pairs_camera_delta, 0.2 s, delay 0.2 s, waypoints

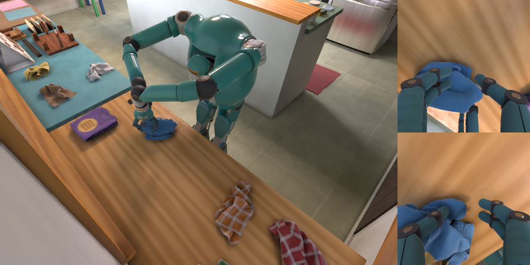R -295 -82 1349, 2 68 74, 4 -74 67, 49, tips 0 -34 146, 12 32 147, -12 32 146. L -263 -16 1202, -3 65 76, -100 4 -7, 37, tips 0 27 145, 12 -27 147, -12 -27 146. Base. Camera 1761, 0 -67 -74

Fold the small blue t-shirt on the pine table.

R: position x=+1 y=+7 z=+6 rotation rx=+0.2 ry=-0.9 rz=-0.8 grip=+1 thumb thumb_x=+0 thumb_y=+0 thumb_z=+0 index index_x=+0 index_y=-1 index_z=+0 middle middle_x=+0 middle_y=-1 middle_z=+0 | L: position x=-1 y=+1 z=+2 rotation rx=-0.5 ry=+1.6 rz=+1.7 grip=-1 thumb thumb_x=+0 thumb_y=+0 thumb_z=+1 index index_x=+0 index_y=+0 index_z=+0 middle middle_x=+0 middle_y=+1 middle_z=+0 | base forward=+0 left=+0 turn_left=+0.0
